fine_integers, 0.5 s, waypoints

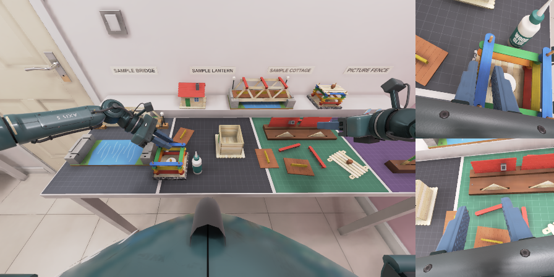R 464 -374 208, 75 16 -64, 20 -98 0, 44. L 495 148 87, 0 -72 -69, -100 0 0, 20. Base. Head 0 46. Camera 110 0 512, 69 0 -72, 0 -100 0
46425,-37363,20820,-27550,-2795,-12866,4390,49518,14842,8693,17452,-17471,7403,1989,0,0,0,4,8033

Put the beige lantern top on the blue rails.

44676,-45833,16019,-26609,-5297,-12351,4690,49225,18490,13139,19096,-16012,8243,4389,-1,-3,-1,-3,8034
